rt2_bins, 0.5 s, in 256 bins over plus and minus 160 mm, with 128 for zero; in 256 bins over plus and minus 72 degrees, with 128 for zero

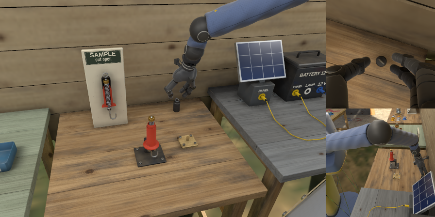R 906 -195 100, 36 1 -93, 4 -100 0, 46, tips 0 -35 176, 15 35 178, -15 34 178. Base. Camera 60 318 678, 74 -38 -56, -44 -90 3

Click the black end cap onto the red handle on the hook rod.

0 127 127 86 129 128 128 196 128 132 127 128 125 127 128 125 127 128 128 128
